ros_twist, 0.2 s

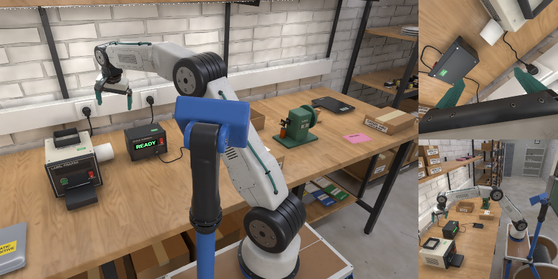R 953 228 248, 28 2 -96, 49 86 16, 110. Camera -138 375 699, 76 -41 -51, -47 -88 1

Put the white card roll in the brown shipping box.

twist: {linear: {x: 0.008, y: 0.042, z: -0.049}, angular: {x: 0.25, y: 0.29, z: -0.55}}
gripper: {position: 0.110}
